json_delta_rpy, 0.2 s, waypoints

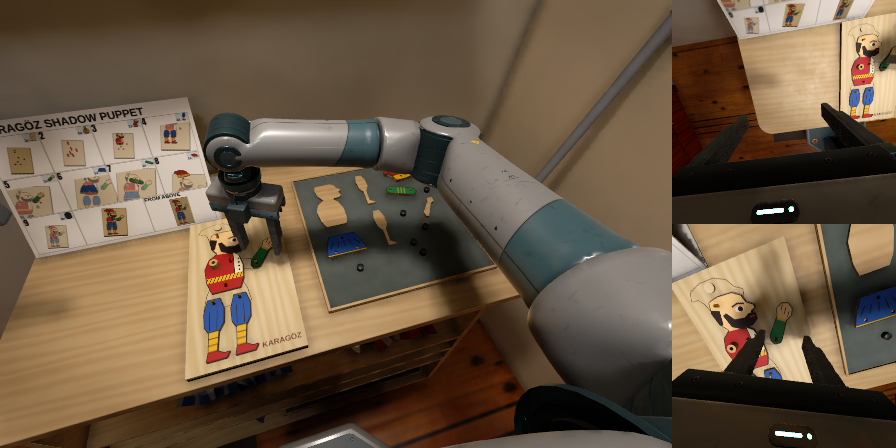R 564 24 69, 0 0 -100, -46 -89 0, 65. L 529 410 296, 0 0 -100, 0 -100 0, 128. Base. Head -16 49. Camera 131 -19 602, 63 -18 -75, -28 -96 0

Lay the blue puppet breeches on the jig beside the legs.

{"right": {"position": {"x": -1.0, "y": -20.5, "z": 4.0}, "rotation": {"roll": 0.0, "pitch": 0.1, "yaw": 13.0}}, "left": {"position": {"x": 0.1, "y": 0.1, "z": -0.1}}, "base": {"forward": 0.1, "left": 0.0, "turn_left": 0.0}}
